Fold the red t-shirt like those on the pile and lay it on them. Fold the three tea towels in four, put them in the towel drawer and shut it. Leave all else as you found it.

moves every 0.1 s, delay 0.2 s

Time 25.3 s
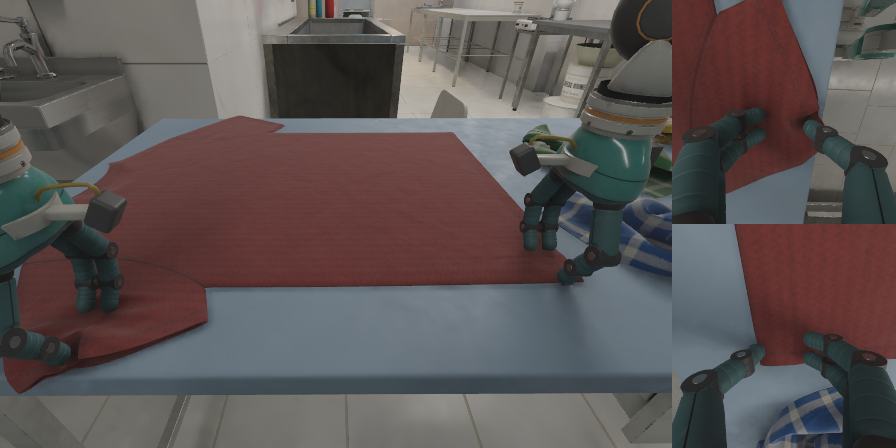C534 R566558320500600501500499600039t500471646i512528646m488528646e613486262 L443557296500600500500500400040t500530646i512472646m488472646e384495250 E500534

Rt500513496i500490498m500490498 Lt500485496i500511498m500511498
Rt500516495i500487497m500487497 Lt500479493i500516496m500516496
Rt500510497i500491498m500491498 Lt500485495
Rt500507499i500493499m500493499 Lt500491498i500509499m500509499
Rt500501501i500498501m500498501 Lt500500502i500503501m500503501
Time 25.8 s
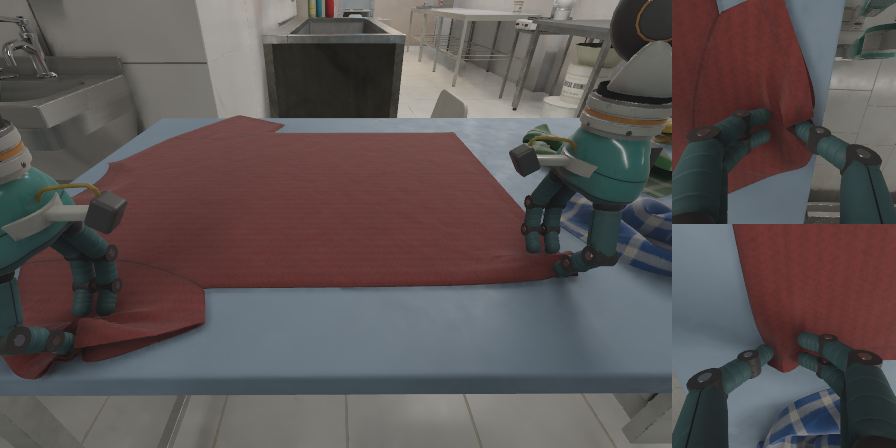C534 R566558319500600501500499600019t500483642i512520645m488520644e613487262 L443558296500600500500500400018t500516642i512481644m488481644e384495250 E500534

Rt500499502 Lt500503503i500500502m500500502
Rt500498502 L500501500t500504503
Rt500500501i500499501m500499501 Li500499501m500499501
Lt500504502i500497501m500497501
Rt500506498i500495499m500495499 Li500497502m500497502
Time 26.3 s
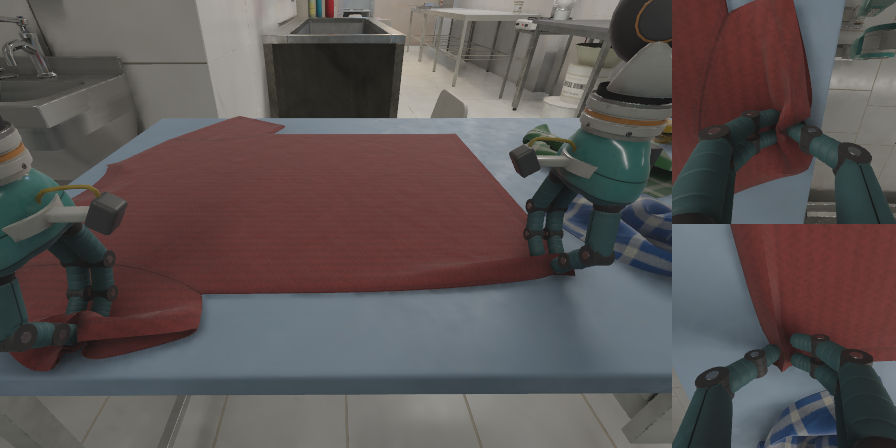C534 R566558319500600500500500600010t500487643i512514645m488514645e612487262 L443558296500600500500500400007t500512643i512488644m488488644e384495250 E500534

Rt500511496i500491497m500491497 Lt500499501i500500501m500500501
Rt500509497i500492498m500493498 Lt500495499i500504500m500503500
Rt500504499i500496499m500496499 Lt500494498i500504499m500504499
Rt500507497i500493498m500493498 Lt500490495i500508497m500508497
Rt500507497 Lt500490496i500508497m500508497
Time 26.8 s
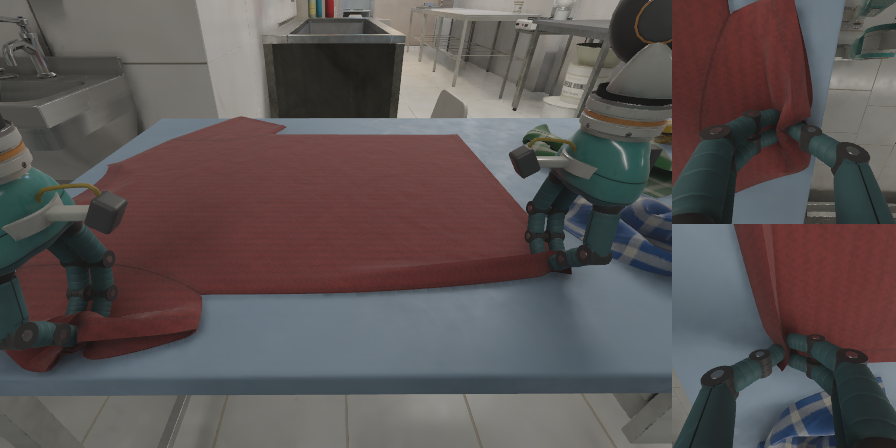C534 R566558319500600500500500600001t500492642i512510644m488510644e612487262 L443558296500600500501500400003t500510643i512490645m488489645e385495250 E500534

Rt500513494i500488496m500488496 Lt500486493i500512495m500512495
Rt500516492i500486495m500486495 Lt500485493i500513495m500513495
Rt500517491i500486494m500486494 Lt500485492m500513495
Ri500485494m500486494 Li500513494m500514494
Rt500518491m500485494 Lt500484491i500514494
Rt500518490
Ri500485493
Rm500485493 Lm500514494
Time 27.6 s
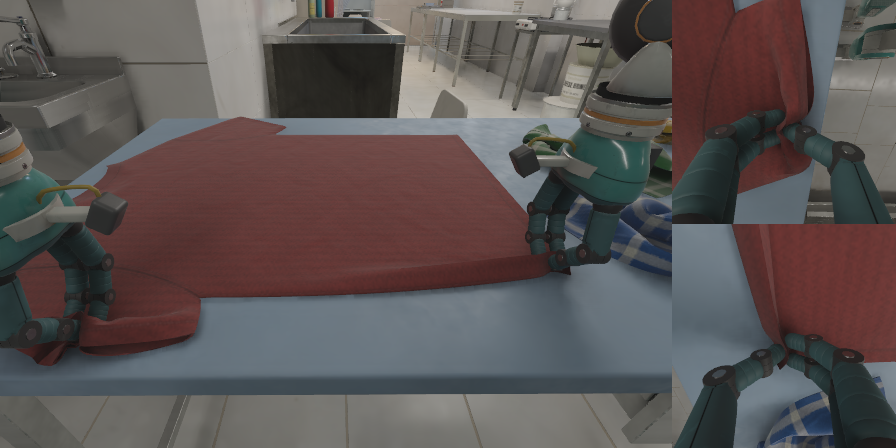C534 R566558319500600500500500600000t500493643i512509645m488509645e612487262 L443558296500600500501500400000t500506642i512494644m488492644e385495250 E500534

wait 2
R500499492 L500498493
R500496485 L500494485t500483491
R501494483 L499491482m500514494
R500493483t500518490i500485493m500485493 L500491483
R500496482 L500495483i500514493m500515493
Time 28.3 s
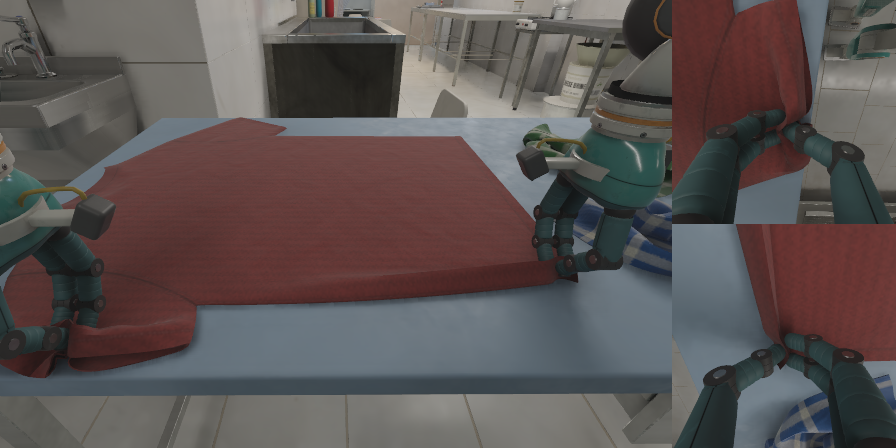C534 R566557315500600500500500600000t500493643i512508645m488508645e614486261 L443556292500600500501500400000t500506642i512493644m488492644e383495248 E500534

R500499482 L500498482
R500501482t500518490 L500499481t500483490
R500500482i500485493 L500499481
R500500481 L500500481
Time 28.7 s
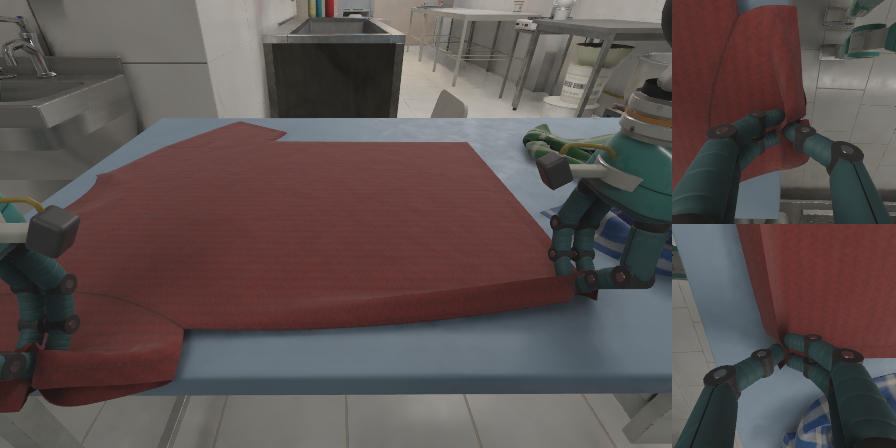C534 R566555306500600500500500600000t500493643i512508645m488508645e620485256 L443554283500600500501500400000t500506642i512493645m488492645e379493244 E500534

R500500481 L500500482
R500500481 L500499482
R500501481 L500500481e494495493
R501501482 L500500481
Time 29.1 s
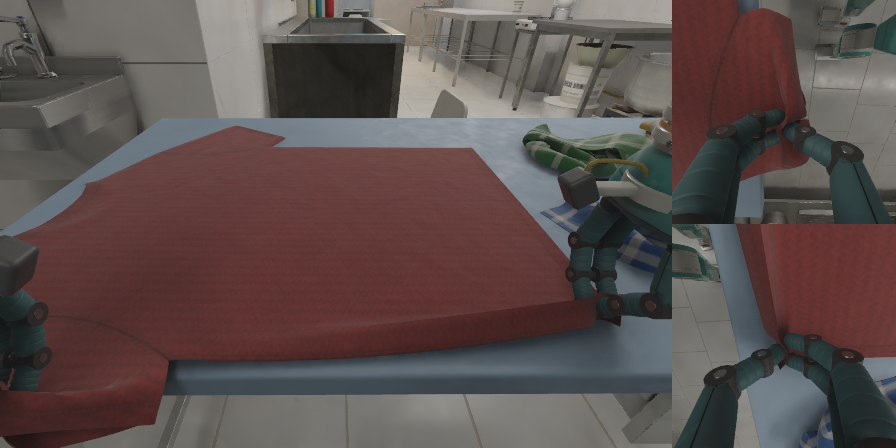C534 R566555299500600500500500600000t500493643i512508645m488508645e622484253 L443554276500600500501500400000t500506642i512493645m488492645e377493241 E500534

R500500482 L500499481
R500501481 L500500481
R500500481e507495492 L500499482
R500500481e507494492 L500499482
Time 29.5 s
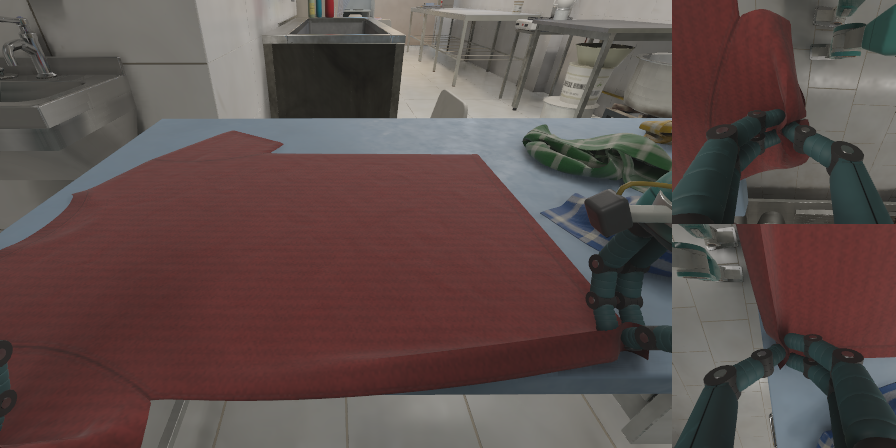C534 R566556290501600500500500600000t500493643i512508645m488508645e626484248 L443554266500600500500500400000t500506642i512493645m488492645e374491237 E500534

R500500483 L500500482
R500501489 L500500489
L500500497
L500500500
